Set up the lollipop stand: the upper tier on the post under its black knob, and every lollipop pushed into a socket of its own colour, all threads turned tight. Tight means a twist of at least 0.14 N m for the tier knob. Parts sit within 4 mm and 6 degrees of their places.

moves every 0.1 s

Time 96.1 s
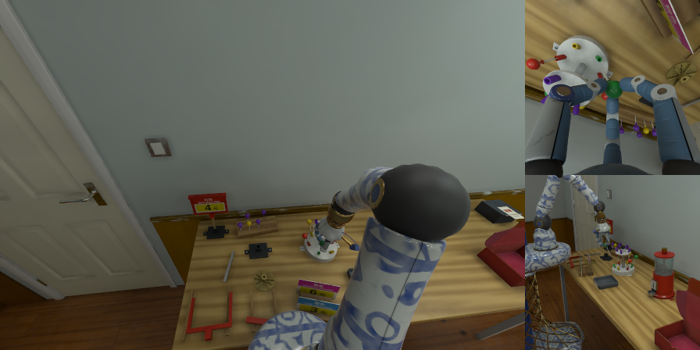C537 R558666358496599513401497489019t500484646i516510646m485509646e547544295

R502539508502494497500i491494495
R501528506502496498500
R501514503501498499500
hold
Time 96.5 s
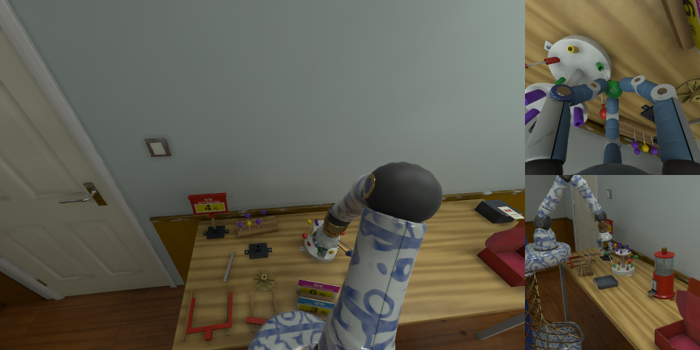C537 R558679360498599514402500482019t500484646i516509645m485509646e551549304

hold
hold
R500503502
R501505503
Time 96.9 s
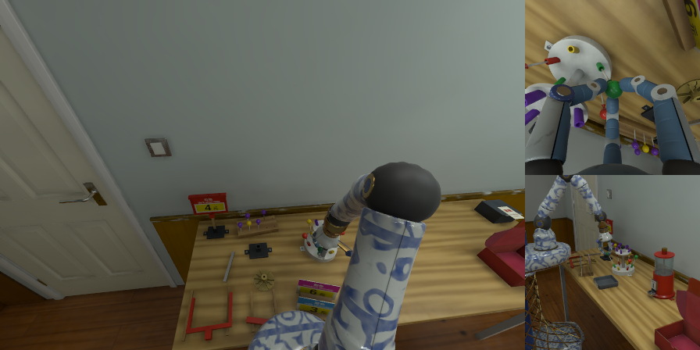C537 R559679360498599514402500482019t500484646i516509645m485509646e551550305

R501506504
R501507504t500509496i488492494m512494494
R502508503t500518490i477487485m523488485
R502508504t500526483i468481475m531482475
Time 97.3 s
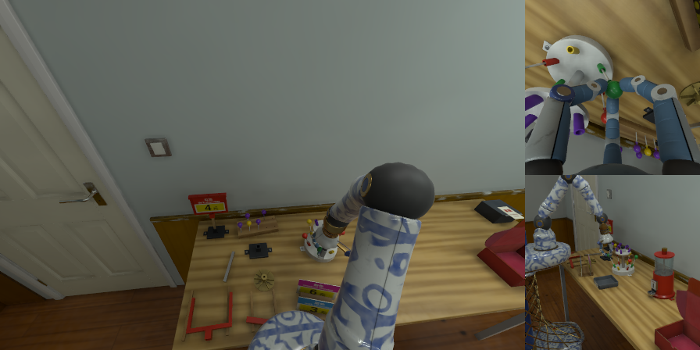C537 R559682362498599514402500482018t500485646i516509645m486509645e552552308

R502510504m531482476
R502511505t500526483i467480473m532481474
R503511505t500527482i465479470m534480472
R502511504m534480471
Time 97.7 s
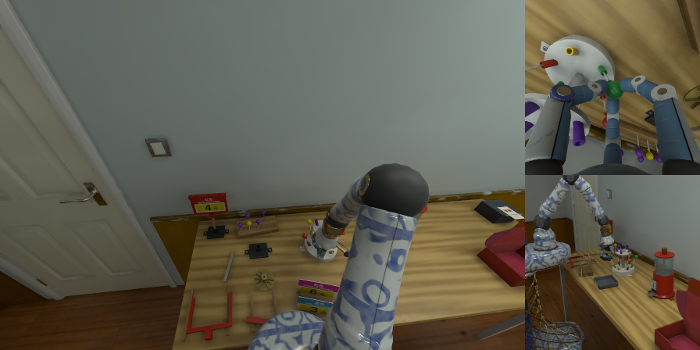C537 R560685363498599514402500482016t500486645i516509645m486509645e554554311

R502508503
Rt500528481i465479471m534479470
hold
hold
R501503502t500515492i480488488m519488488
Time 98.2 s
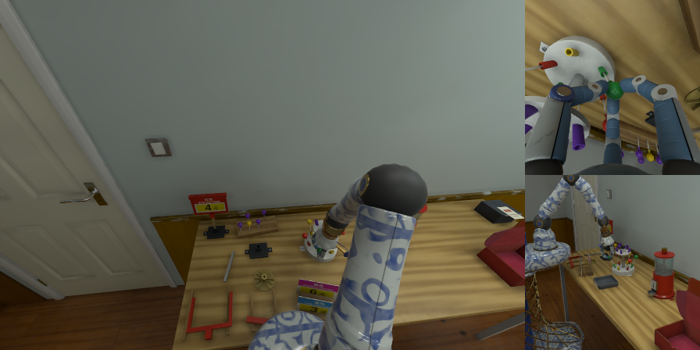C537 R560686364498599514402500482016t500486644i516510645m486509645e554554312

R500499501t500499500i499500500m501500500
R500491499i501500500m499500500
R499483497500499500500t500499500i501500500m499500500
R491477497500497500500t500499500i501501500m499501500
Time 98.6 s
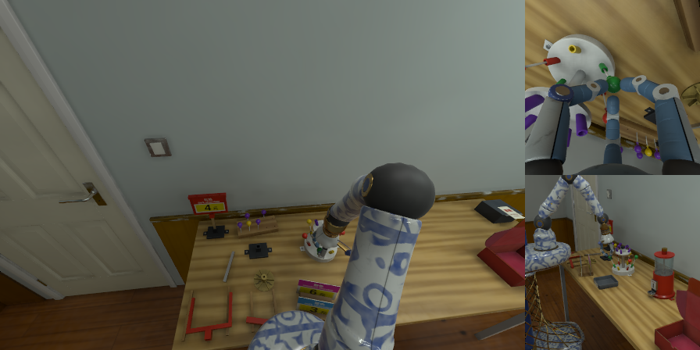C537 R559681363497599514402500481019t500485645i517510645m486509645e553552308

R481477499499495499500t500492501i505503501m494504501
R466486501498492499500t500491501i505503501m493504501
R453494504497491499500t500492501m493503501
R448499510497491499500t500495501
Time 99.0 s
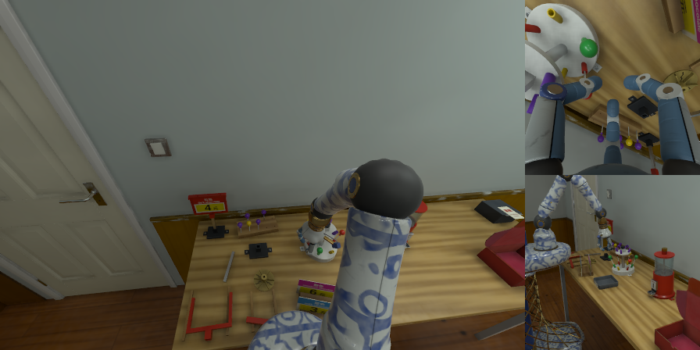C537 R543675364498599511405501469034t500475646i522513646m479513646e545548305

R448502516498491499500i502500501
R450503522498491499500
R452503525498491499500
R453503528498491500500
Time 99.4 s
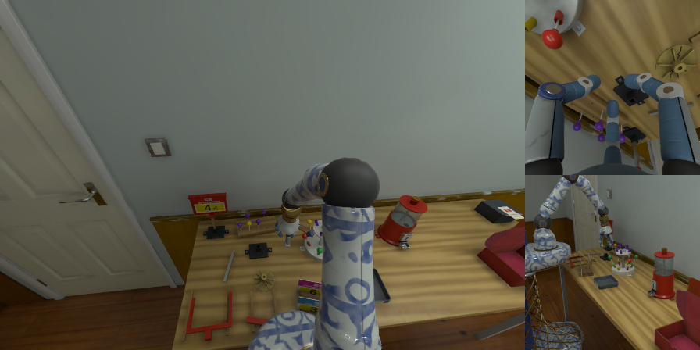C537 R521677373499600507410502456037t500474646i523513647m477513646e535553313

R454502530498491500500
R456502532498491500500
R457503533498491500500
R458504534499491500500
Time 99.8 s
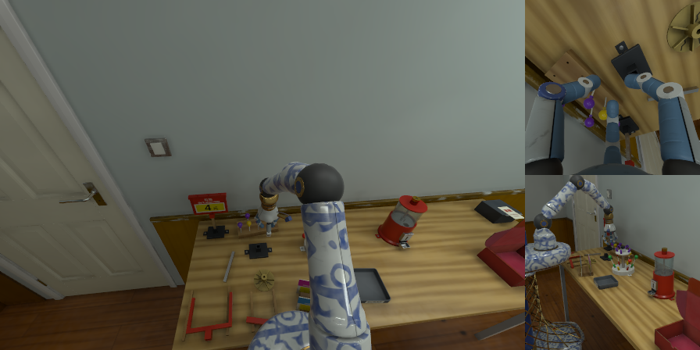C537 R501678387498600502417500444037t500474646i524513647m477513646e527563324

R458504534499491499500
R458506533498491499500
R460508532498491500500
R470510525499492500500
